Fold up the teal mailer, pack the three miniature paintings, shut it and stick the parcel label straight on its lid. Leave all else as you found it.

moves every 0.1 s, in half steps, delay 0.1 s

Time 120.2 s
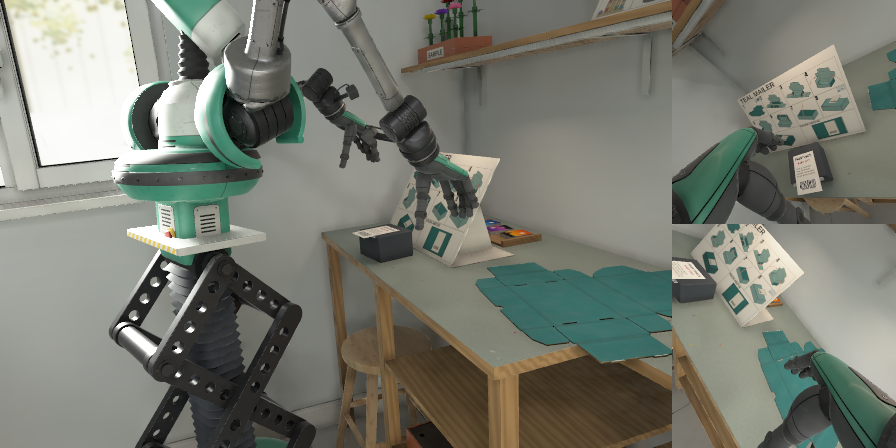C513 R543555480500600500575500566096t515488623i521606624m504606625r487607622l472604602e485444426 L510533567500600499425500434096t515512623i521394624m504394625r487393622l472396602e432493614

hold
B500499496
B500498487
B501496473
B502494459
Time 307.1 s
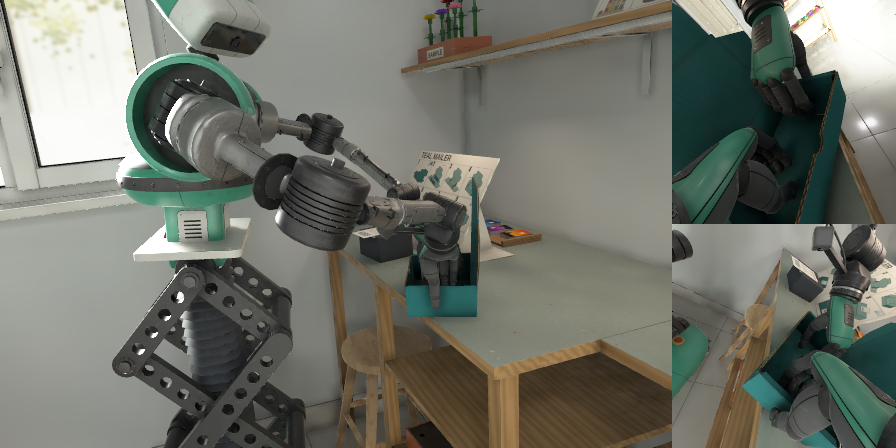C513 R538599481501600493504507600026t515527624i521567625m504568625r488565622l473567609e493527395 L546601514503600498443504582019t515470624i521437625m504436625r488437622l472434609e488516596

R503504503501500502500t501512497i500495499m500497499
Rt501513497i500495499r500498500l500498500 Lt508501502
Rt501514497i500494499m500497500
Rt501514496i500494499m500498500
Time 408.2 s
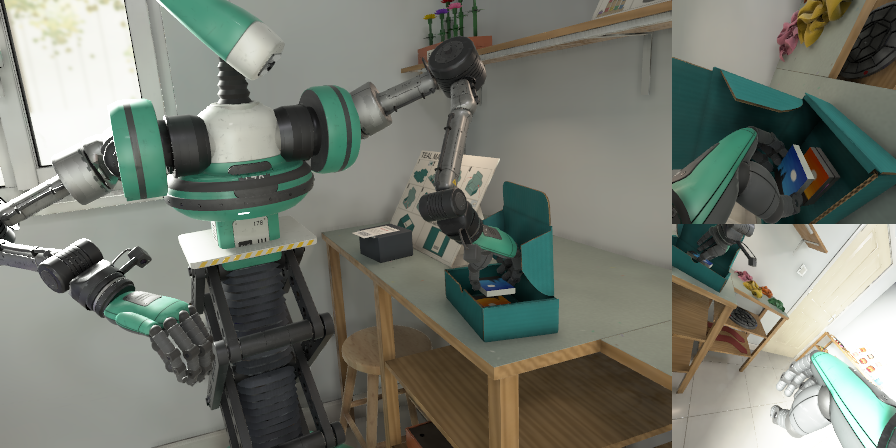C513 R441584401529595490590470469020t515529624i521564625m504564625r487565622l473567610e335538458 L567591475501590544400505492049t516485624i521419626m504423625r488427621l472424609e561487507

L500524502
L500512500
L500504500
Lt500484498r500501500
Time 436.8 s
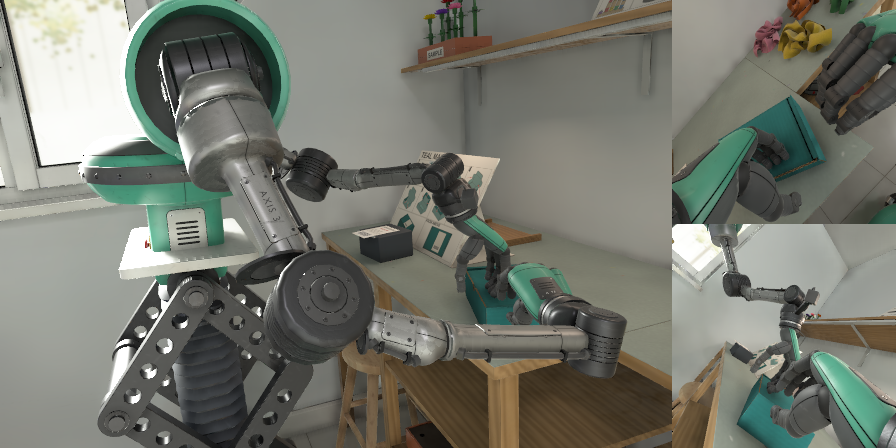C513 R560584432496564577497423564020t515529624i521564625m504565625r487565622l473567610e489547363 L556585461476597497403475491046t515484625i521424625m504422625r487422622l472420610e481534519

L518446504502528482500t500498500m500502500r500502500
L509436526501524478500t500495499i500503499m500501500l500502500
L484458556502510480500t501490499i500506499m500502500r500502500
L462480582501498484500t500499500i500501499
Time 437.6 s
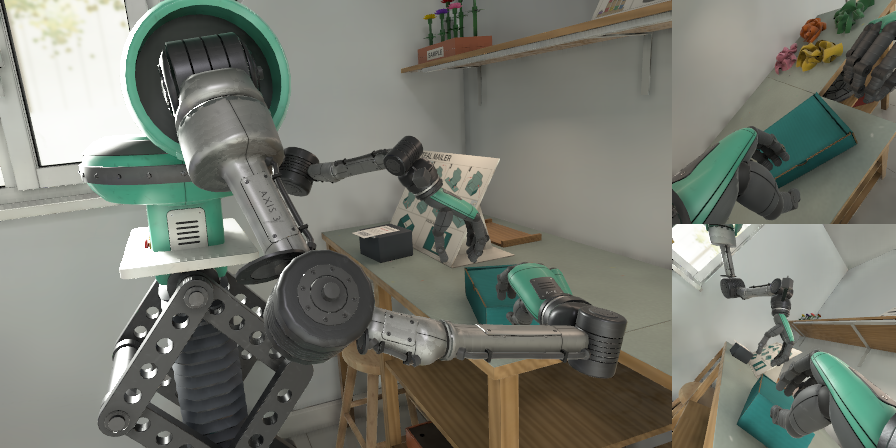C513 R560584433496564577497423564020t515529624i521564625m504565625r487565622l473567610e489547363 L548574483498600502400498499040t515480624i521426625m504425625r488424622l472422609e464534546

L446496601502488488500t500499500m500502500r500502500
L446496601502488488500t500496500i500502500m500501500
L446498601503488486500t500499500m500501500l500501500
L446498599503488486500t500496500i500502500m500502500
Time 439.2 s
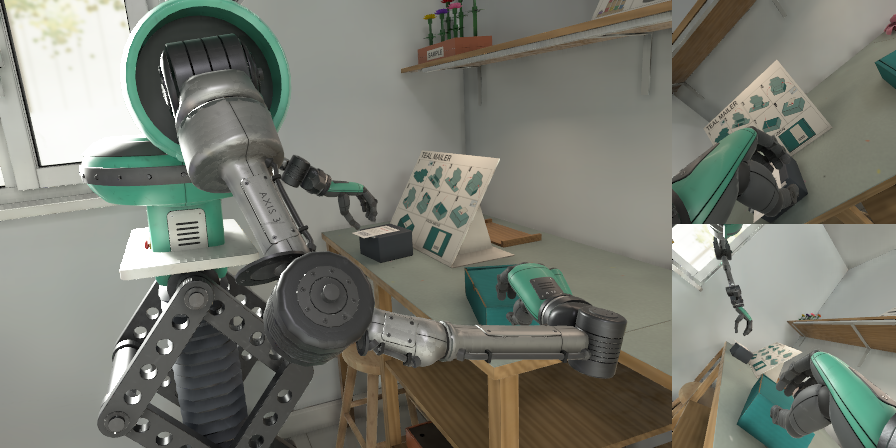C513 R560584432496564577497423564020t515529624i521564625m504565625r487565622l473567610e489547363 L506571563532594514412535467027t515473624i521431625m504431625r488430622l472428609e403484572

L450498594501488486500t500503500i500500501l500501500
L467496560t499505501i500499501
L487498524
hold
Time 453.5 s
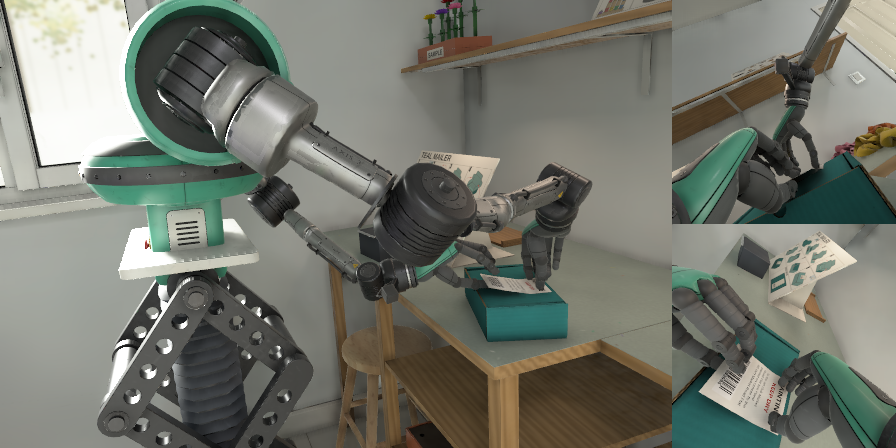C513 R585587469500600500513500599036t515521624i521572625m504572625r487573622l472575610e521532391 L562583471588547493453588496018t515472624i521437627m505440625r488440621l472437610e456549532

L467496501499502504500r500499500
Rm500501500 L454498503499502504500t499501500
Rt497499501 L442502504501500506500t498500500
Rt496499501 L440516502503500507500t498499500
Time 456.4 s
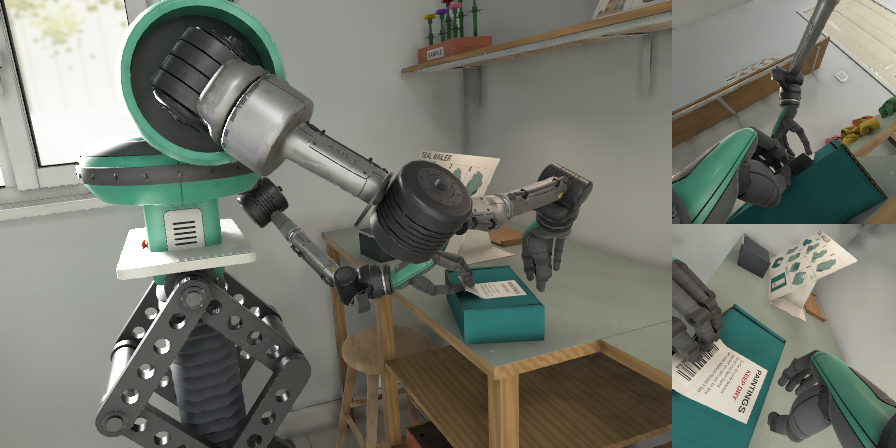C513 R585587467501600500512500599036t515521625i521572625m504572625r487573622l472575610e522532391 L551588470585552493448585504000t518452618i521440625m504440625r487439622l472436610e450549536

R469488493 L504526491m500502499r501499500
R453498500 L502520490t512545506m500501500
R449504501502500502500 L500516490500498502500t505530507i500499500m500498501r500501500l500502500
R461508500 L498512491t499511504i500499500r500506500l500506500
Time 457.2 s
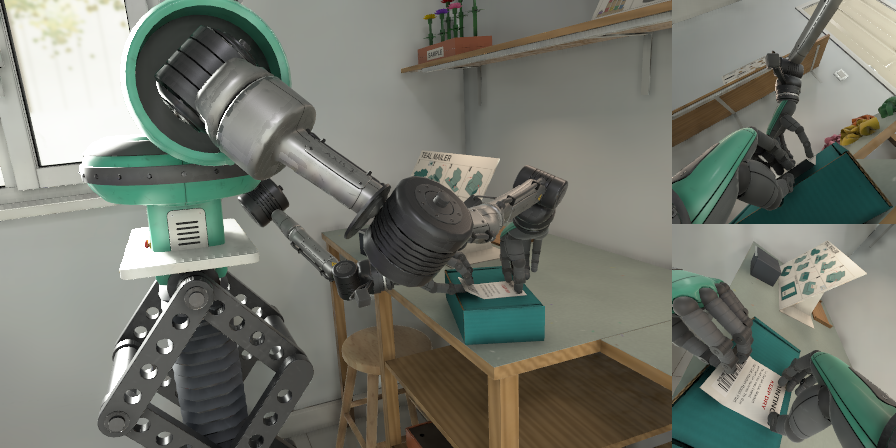C513 R574587467500600500510499599037t515521625i521572625m504572625r487573622l472575610e518535382 L551586469584554494447584504007t515462622i521441625m504440625r488441622l472439610e450549537

L500486502t499514503m500497500
Rt500502500 L500490500t498512501i500496500m500496500r500495500l500495499
L498492500t498509500r500497500
L498492502t498508499i500496500m500496500r500496500l500496500
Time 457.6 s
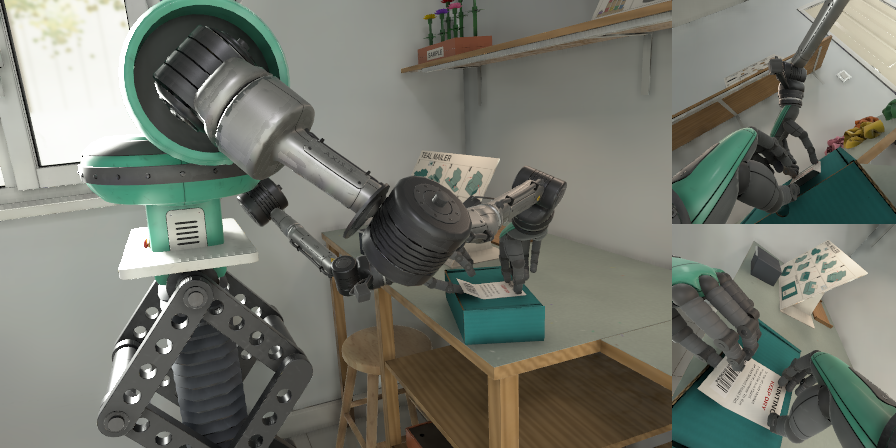C513 R574587467500600500510500599037t515520625i521572625m504572625r487573622l472575610e518535382 L551582469585553495447585503026t516476626i521435625m504435625r488434622l472432609e449549537

Rt500503499m499501500 L496490501l500497500
L496490501
Lt498502499i500499500
Lt499498499
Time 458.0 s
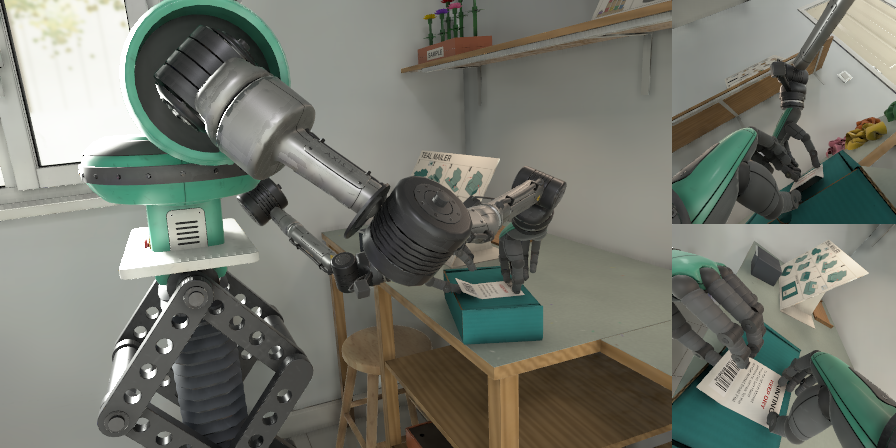C513 R574587467500600500510500599037t516520624i521572625m504572625r487573622l472575610e517535382 L550581469585553495448585503035t515482625i521432625m504432625r488431622l472429609e449549538

Rt499506500i500498500m500499500 Lt499495499
Rt500511499i500496500m500498500 Lt501494500
Rt500514498i500494499m500497499 Lt501495500
Rt500512498
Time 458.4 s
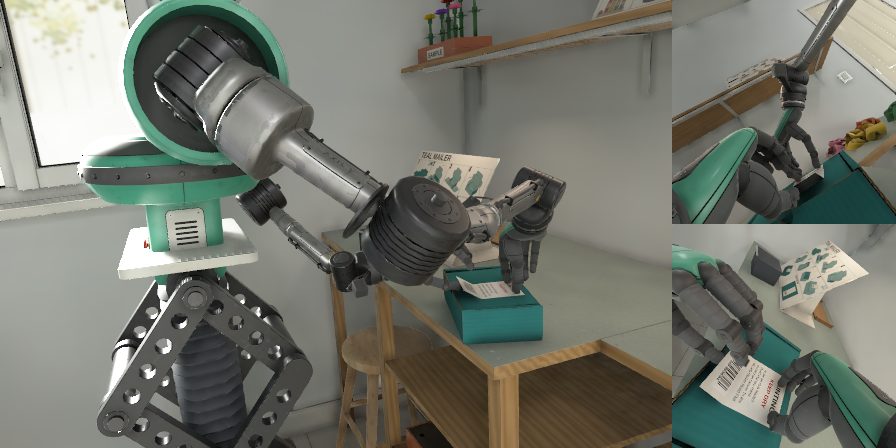C513 R574587467500600500510500599033t516522624i521569625m504571625r487573622l472575610e517535382 L550581469585553495447585503030t514477624i521432625m504432625r488431622l472429609e449549538

Rt499507499i500499500m501500500
Rt498493501i500506501m500503501 Lt500499500
Rt498491501m500503501 L502502502
Rt498491502i500506501m500503501 L504502503
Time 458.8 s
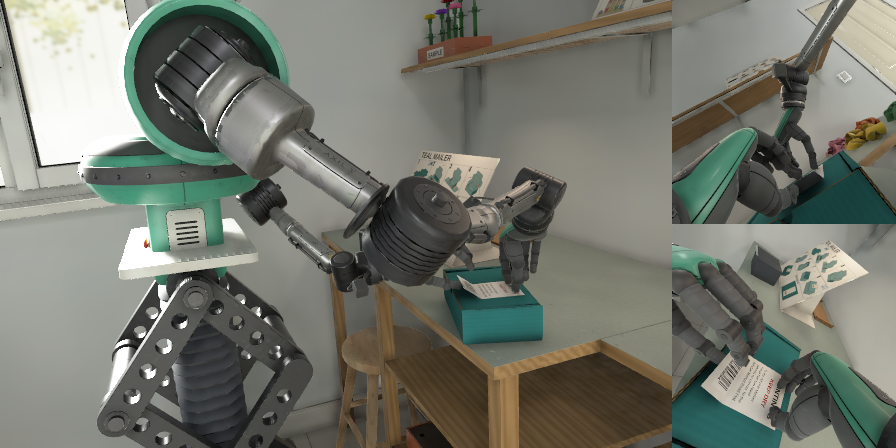C513 R574588468500600500510500599030t516526623i521570625m504571625r487573622l472575610e517535382 L550581469585553495447585503028t515475624i521432625m504432625r488431622l472429609e449549538

Rt498491502
Rm500502501
Rt498491501
Rt498491501i500499500
Rt498490501
L498500500
Rt497489501 L492500500
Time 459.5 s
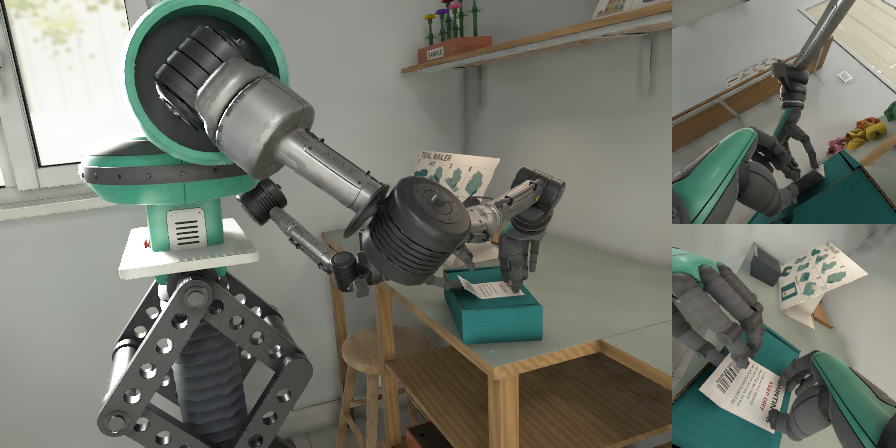C513 R574587468500600501510499599034t516524624i521573626m504572625r487573622l472575610e518535383 L550581470585553495447585503028t515475624i521432625m504432625r488431622l472429609e449549538

L488500499
Rt497488501 L488500499
L490500500e498496508
Rm500500499 L490502500
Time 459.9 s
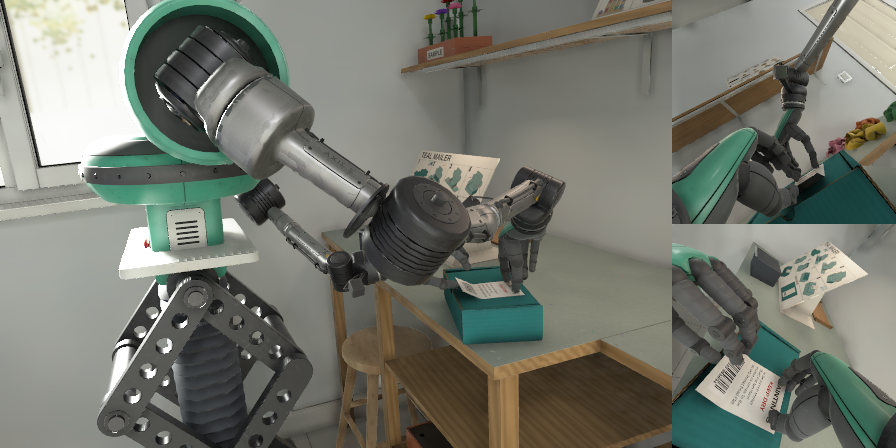C513 R574587468500600501510499599035t515523624i521572626m504573626r487573622l472575610e517535383 L548581470585553494447585503028t515475624i521432625m504432625r488431622l472429609e447548540

Rt497488501
hold
Rm500500501 L502500500
Rt498489500m500500501
Rt498490500
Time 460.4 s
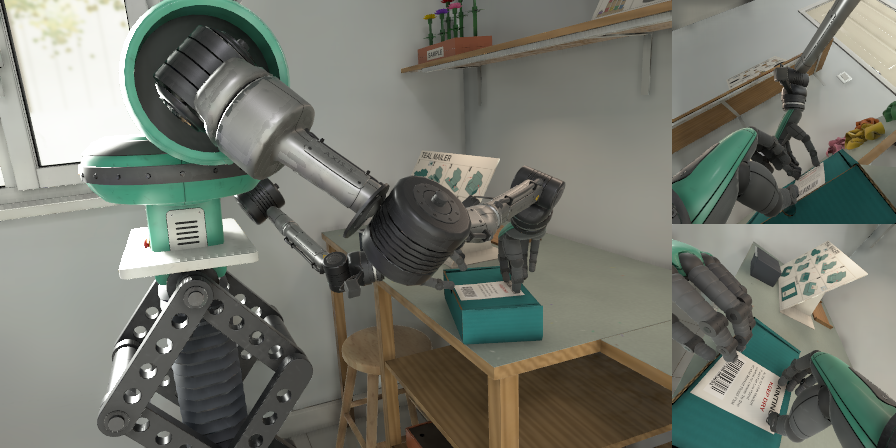C513 R574587468500600500510500599037t515521625i521572626m504573625r487573622l472575610e518535383 L546581470585553495447585503028t515475624i521432625m504432625r488431622l472429609e447548540

hold
hold
Rt498493501 L501500496
hold
Rt499495501
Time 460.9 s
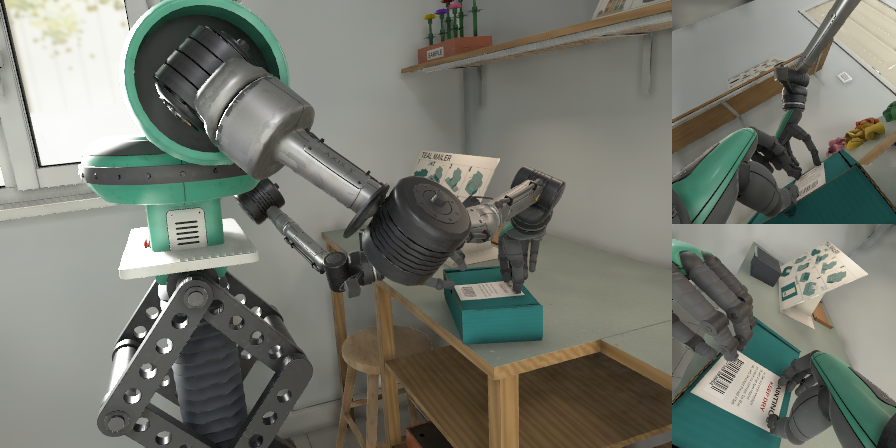C513 R574587468500600500510499599039t514518624i521572626m504573625r487573622l472575610e518535383 L546581470585553494447585503028t515475624i521432625m504432625r488431622l472429609e447548540

Rt499495500
Rt499495500
Rt499495500
Rt499496501 L487504501i500499500r500503500l500503500
L463510502t500495499i500502500m500501500
R501514494t499497501 L451524502500500502500t500498500i500501500m500502500r500502500l500502500
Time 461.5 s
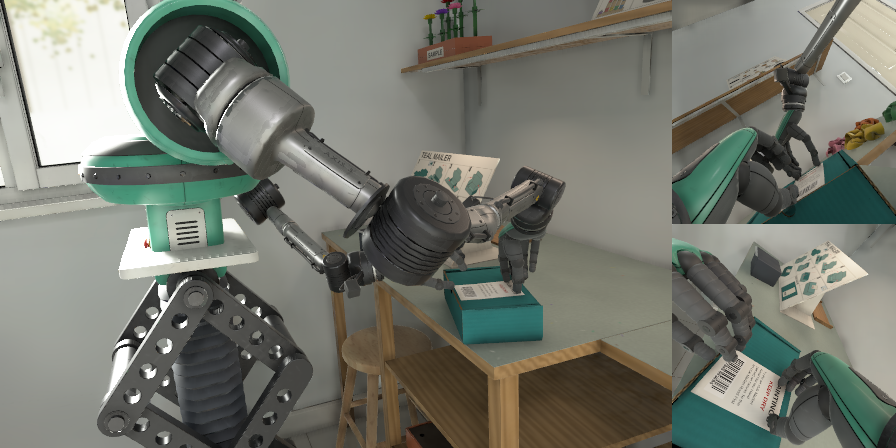C513 R574587468500600500510500599038t515519624i521572626m504573625r487573622l472575610e518535383 L545581470585553495447585503028t515475624i521432625m504432625r488433622l472431609e445548541

R501514494 L459538500t500496500i500504500m500505500r500504500l500504500
Rt499497500 L475552501501500504500i500504500m500505500r500505500l500505500
L486560497501500506500t500497500i500504500m500505500r500505500l500505500
Ri500501500m500501500r500501500 L500552498t500497500i500504500m500505500r500504500l500504500
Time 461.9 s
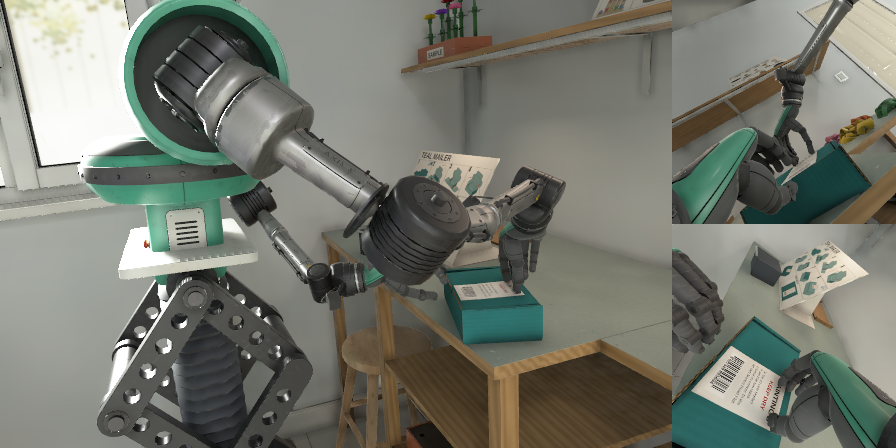C513 R574587468500600500510500599038t515520625i521572626m504573625r487573622l472575610e518535383 L537589470584554495446584504019t515470624i521436625m504437625r488438622l472436609e442550540

R501512494 L517532497t500497500i500504500m500504500
Rt500497500 L529512500t500497500i500504500
L529504500i500501500m500501500
R497512495t500493501i500503500m500504500r500503500l500504500 L521502498t500497499i500501499m500502499
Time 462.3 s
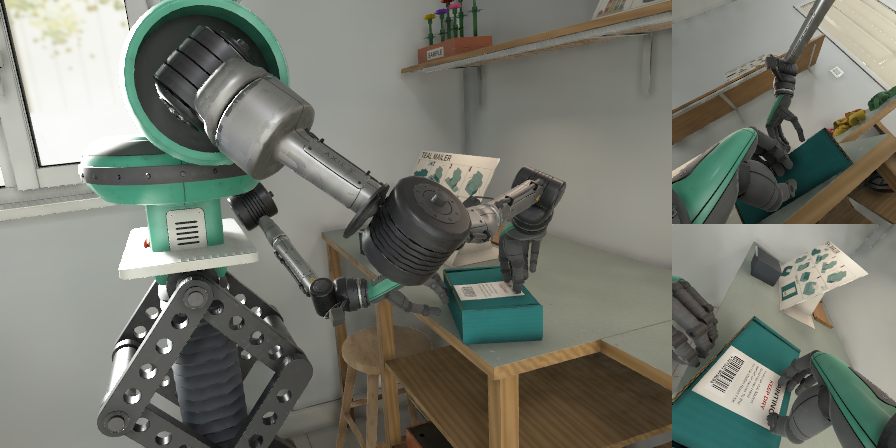C513 R574587468500600500510500599038t515520624i521573626m504573625r487574622l472575610e518535382 L540595470583555495445583503011t515467624i521441625m504441625r488441622l472439609e444551537

R489510496m500505500 Lt500499500i500501500m500501500
R478510497t500492501 Lt500499500
R467510499t502494500m500501500 Lt500495499i500502500m500500501
R461510500m500499500 Lt501490497i500504498m500501499
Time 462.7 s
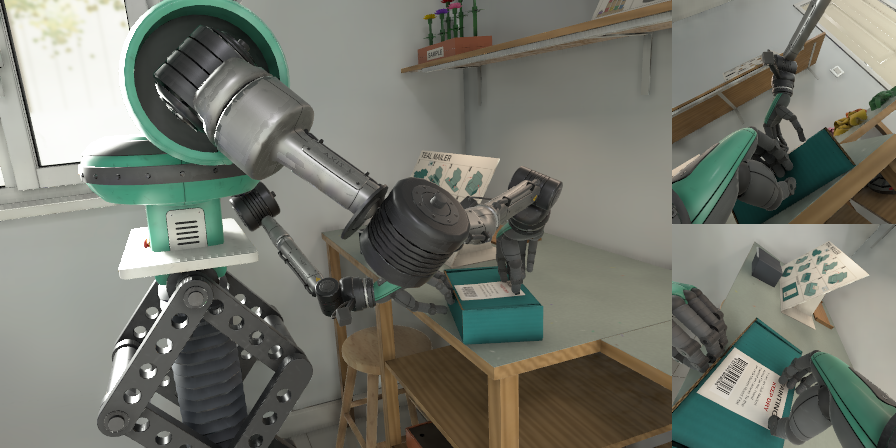C513 R572587468501600500510500599045t513516625i521576626m504578625r487576622l472579610e517535381 L541595469583555495445583503008t515465624i521442625m504443625r488441622l472439609e445551536

R457510501t504498500 Li500505498
R457508499t502501500i500499500 Lt499504502i500498501m500497501
R457508501t501510499i500496499m500499500 Lt499507503i500497502
R457508501t502517498i500493499m500497500 Lm500495502
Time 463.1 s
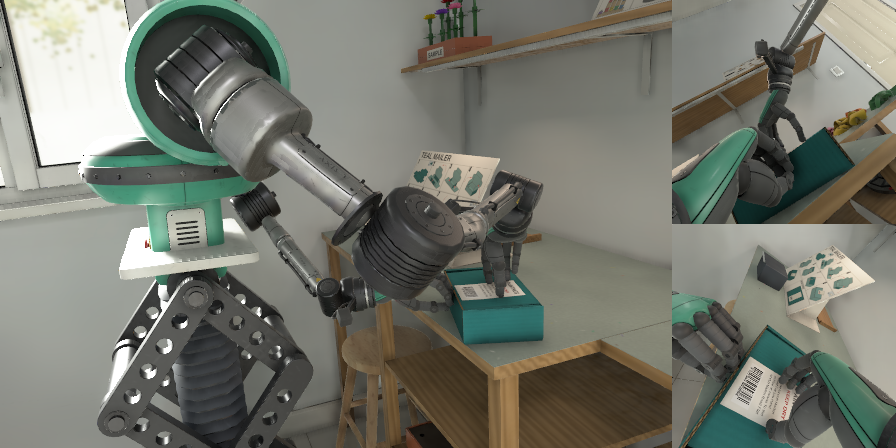C513 R563588468501600501510499599048t514513624i521576626m504576625r487577622l472579610e513537376 L542595469583555495445583503002t515461623i521444624m504445624r488441622l472439609e445551536

R456506503t502517498i500492499r500495500l500494500 Li500499500m500495502
R456506503i500497499m500497499r501500500l500500499 Li500499500m500495502
R459504502t501502500i500501500m500499500 Lm500496502
R467504501t500496501i500504501m500501500r500503500l500503500
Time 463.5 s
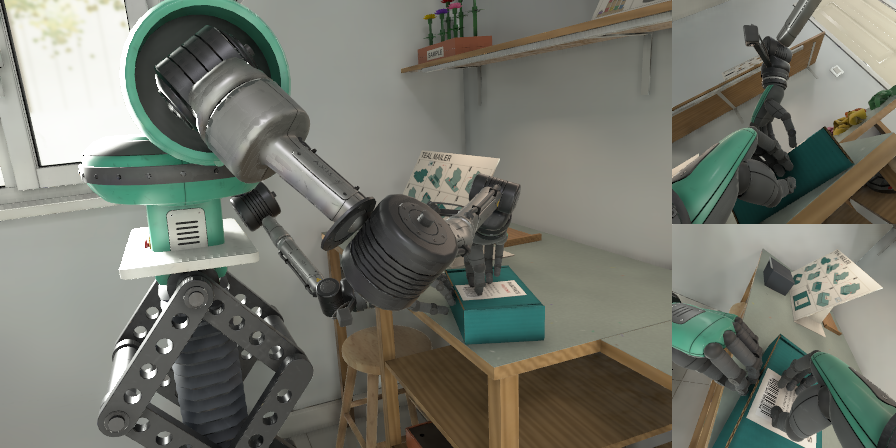C513 R555588468500600501510499599025t516530622i521568624m504573624r488575622l472577609e510538373 L542595469583556495444583503007t515464625i521442625m504442625r488441622l472439609e445551536

R482504500t500493501i500505501
Rt500493501m500502500
Rt500493501i500503500
Ri500503500
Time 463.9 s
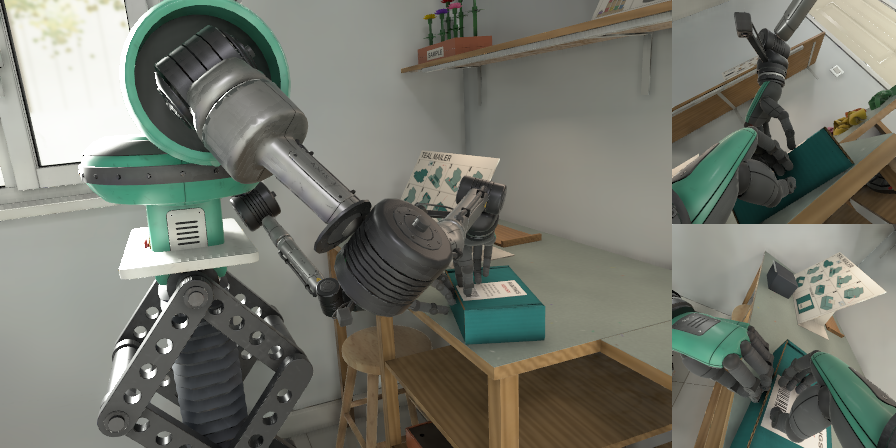C513 R552588469500600501510499599033t515526623i521573625m504574625r487577622l472579609e510538372 L542595469583556495445583503008t515464625i521442625m504441626r488441622l472439609e445551536

R500502498
R498496498t500495501
R500488498t500497501i500498501m500498501r500497500l500498500 Lm500499500
R500482500t500504500i500498500m500500501r500496500l500496500
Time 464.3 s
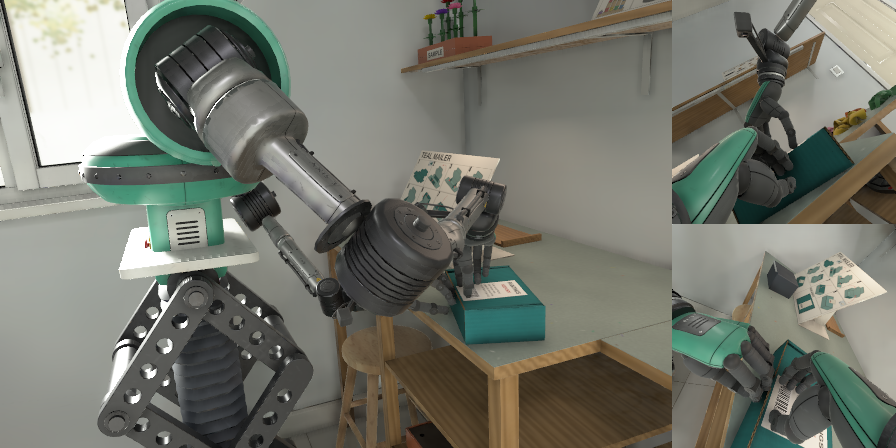C513 R551588468500600500510500599039t515521624i521575625m504575625r487577622l472579609e510538372 L542595469583556495444583503009t515464625i521442625m504440626r488441622l472439609e445551536

R504480499t501515497i500494499m500497499r500495500l500494500
R521488498t500501500i500498500m500498500r500498500l500499500 L506500499
R542494497502498500500t500501500i500498500m500498500r500495500l500495500 L513500499m500501500e513496499
R552498497t501511497i500492498m500495499 L516500499
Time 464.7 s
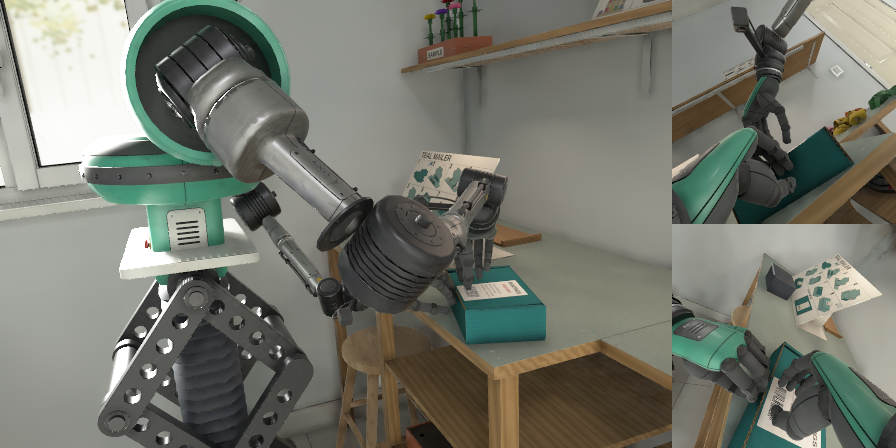C513 R554585468500600501510499599029t515528623i521571625m504572625r487572622l472574609e512537373 L542595469583556495444583503008t515464625i521442625m504440626r488441622l472439609e446551536

R554498497504500499500t500501501i500496500m500496500r500495500 L516500499
R554500497t500499502m500496501r500496500l500496500 L516500499m500501499
R554500497504500499500t499496502i500500501m500497501r500495500l500495500 L516500499
R554498497t500501500i500497500m500495500 L515500499
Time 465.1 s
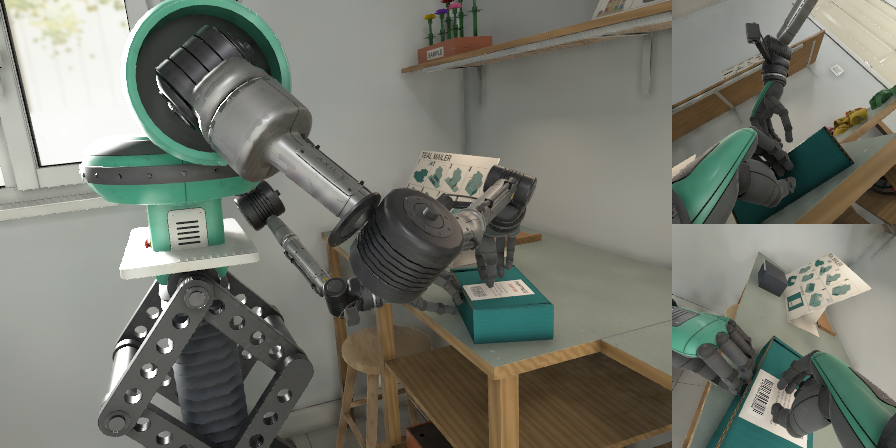C513 R565585468500600503510497599023t515529624i521567625m504568625r487566622l472568609e514536377 L546595469583556495444583503008t515464625i521442625m504442625r488441622l472439609e448551535

R554498497504500499500t500504500m500494500r500495500l500495500 L516500499
R554498497i500497500m500495500r500497500 L516500499
R554500497504500499500t500503500i500497500m500495500r500495500l500495500 L517498497m499500501
R554498497t500504500i500497501m500496500r500497500 L515498499
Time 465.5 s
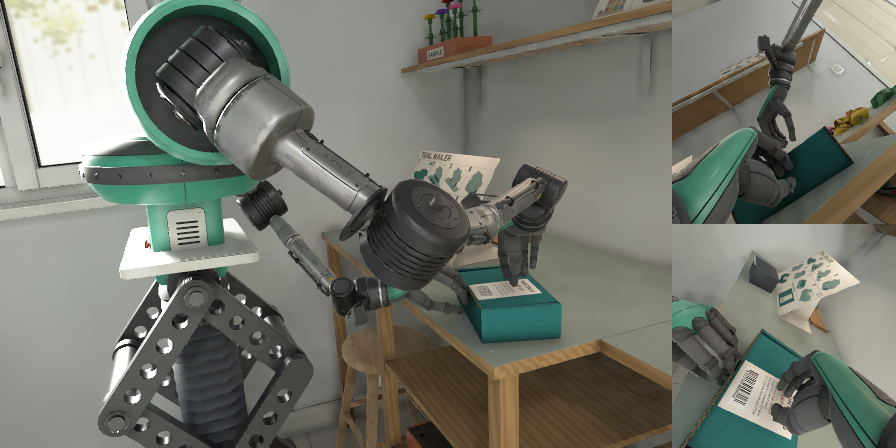C513 R576585467500600505510495599014t515533624i521563625m504561625r487561622l472563609e518534382 L549595469583556495444583503008t515464625i521442625m504442625r488441622l472439609e450551533

R550500496504500499500i500497501m500497500 L515500499
R531498498i500496500 L510500500
R513500499t500505498m500498499
Rt499500500m500499500
